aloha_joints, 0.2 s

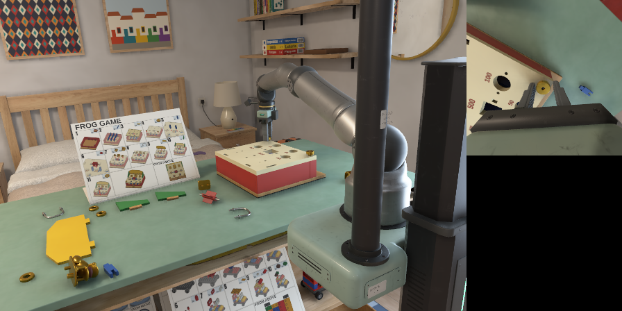R joints 10 66 -8 36 7 79 -52, 746 -150 118, 0 0 -100, 61 -80 0, 36. Torso joints 503. Base. Camera -510 645 502, 86 -43 -29, -46 -88 -7
[0.170, 1.146, -0.132, 0.629, 0.127, 1.371, -0.901, 0.33, 0.503, 0.000, 0.000, 0.000]

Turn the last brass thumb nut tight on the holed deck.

[0.187, 1.148, -0.077, 0.625, 0.076, 1.373, -1.347, 0.33, 0.503, 0.000, 0.000, 0.000]
